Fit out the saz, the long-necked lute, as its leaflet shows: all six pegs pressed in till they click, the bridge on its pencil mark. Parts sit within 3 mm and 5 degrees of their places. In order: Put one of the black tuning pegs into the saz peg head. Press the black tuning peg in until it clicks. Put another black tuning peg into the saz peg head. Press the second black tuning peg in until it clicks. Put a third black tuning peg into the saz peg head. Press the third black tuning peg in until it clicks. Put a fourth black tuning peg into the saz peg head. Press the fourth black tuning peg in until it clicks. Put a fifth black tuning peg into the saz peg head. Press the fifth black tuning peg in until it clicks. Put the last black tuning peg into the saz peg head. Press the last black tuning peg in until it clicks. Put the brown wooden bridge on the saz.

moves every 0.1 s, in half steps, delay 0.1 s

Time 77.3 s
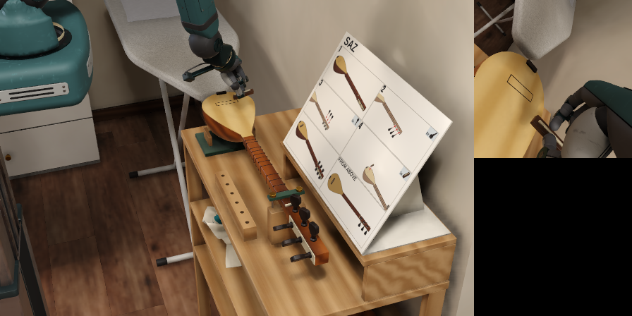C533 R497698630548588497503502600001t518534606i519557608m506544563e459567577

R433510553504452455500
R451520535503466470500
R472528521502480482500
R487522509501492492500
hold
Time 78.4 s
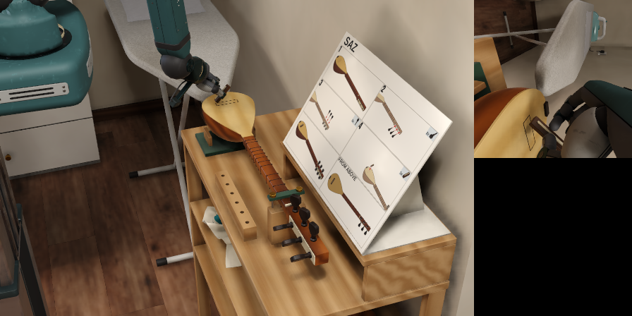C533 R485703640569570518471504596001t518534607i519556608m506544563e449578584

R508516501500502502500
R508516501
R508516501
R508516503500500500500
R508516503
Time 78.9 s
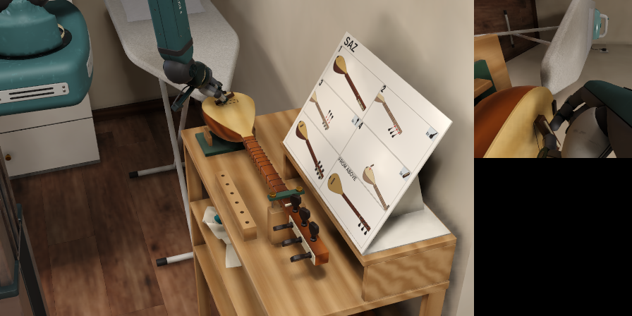C533 R486707641569570517472504596001t518534607i519557608m506544563e450582584

R508516501500500500500i501496498m500501499
Rt500501498i500498498m500501500
R502508500500500500500t501502499i501497498
Rt501502499i501496498
Ri501495498
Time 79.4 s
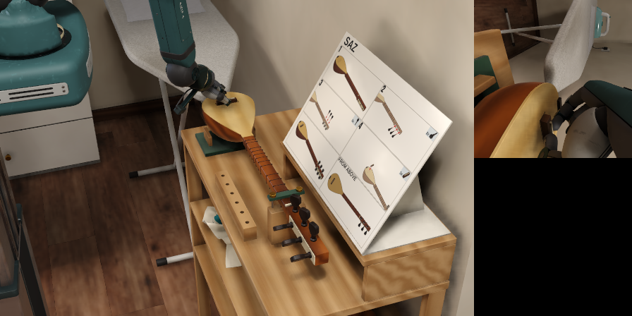C533 R488709641569570517473504596002t517534606i519557608m506545563e450584584

R500502500t501503498
hold
hold
Rm500500499
R500502500
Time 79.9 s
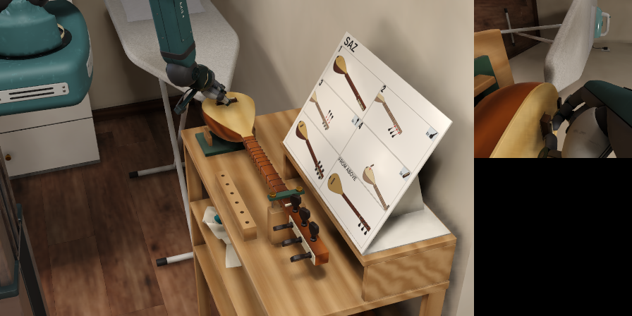C533 R488709641569570517473504596002t517534606i519557608m506545563e450584584

hold
hold
hold
Rt501503499
Rt500501499i500497499
Rt500499500i500501500
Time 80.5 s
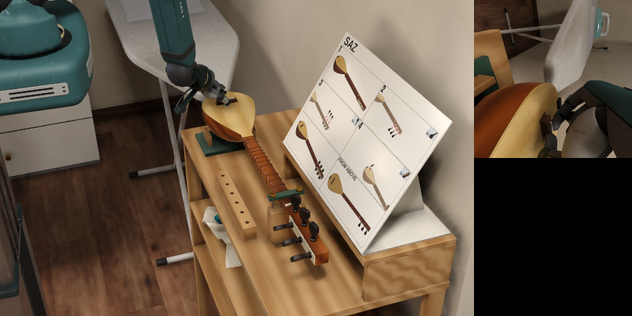C533 R488709641569570517472504596002t517534606i519557608m506545562e450584584

Rt500498500i500503500
Rt500495500i500505500
Rt500493501i499509500m500499503
Rt500495501m500498507
Rt500498500i499504500m500498507
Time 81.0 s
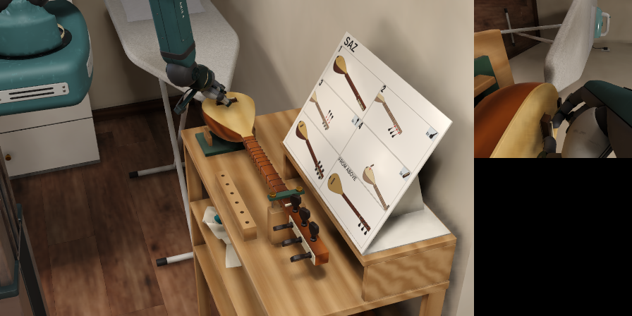C533 R488709641569570517473504596009t517529606i519562608m506545563e450584584

Rm500499507
R500494500t500499500i499501500m500500505
R500484500
R498474498500500502500t499488502i498513501m500501502
R493468493500502504500
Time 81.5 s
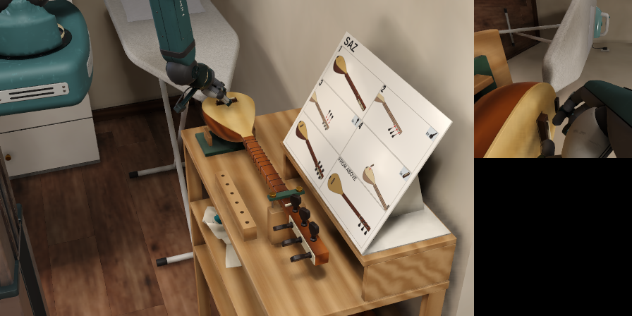C533 R488707641569570517472504596014t517526607i517567608m506543573e450582584

R486456479499506510500
R475444464498510518500
R466432455496514522500
R463428451494516525500
R468438457494516523500
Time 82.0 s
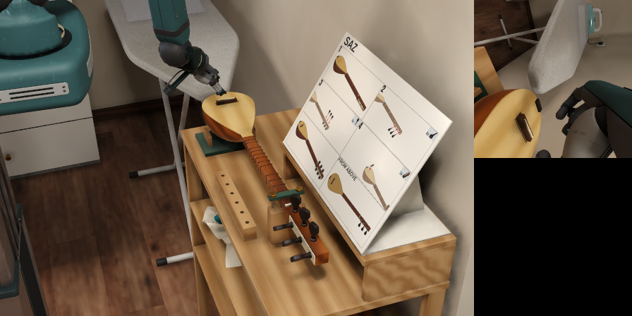C533 R482695635562578512478502598031t516515608i516579609m506544574e449566583

R477454466496512518500
R488474479497508510500
hold
hold
hold
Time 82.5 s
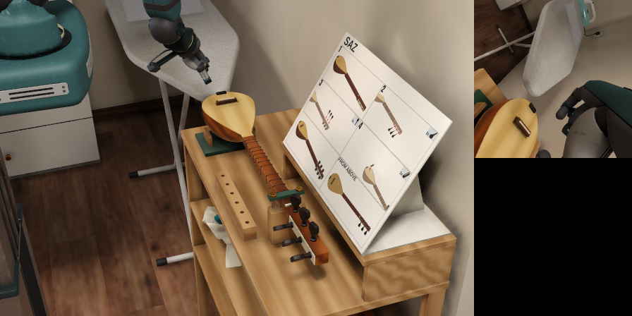C533 R477684627552585505487502599031t516515608i516579609m506544574e447551580

R500502498
hold
R500502500
hold
hold
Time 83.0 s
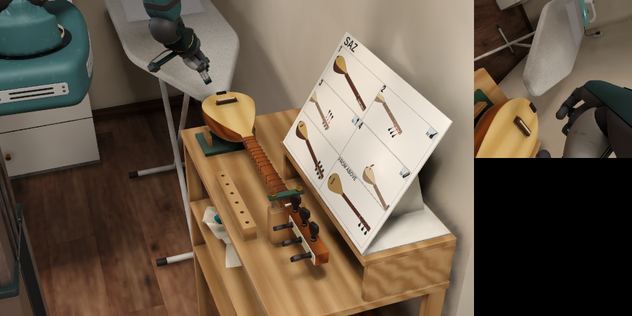C533 R477684627552585505487503599031t516515608i516579609m506544574e447551580

hold
hold
hold
hold
hold
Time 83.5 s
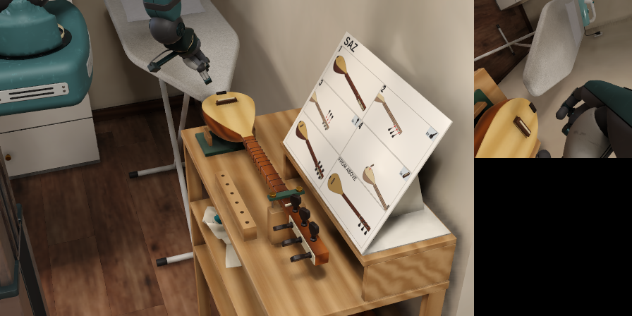C533 R477684627552585505487503599031t516515608i516579609m506544574e447551580

done
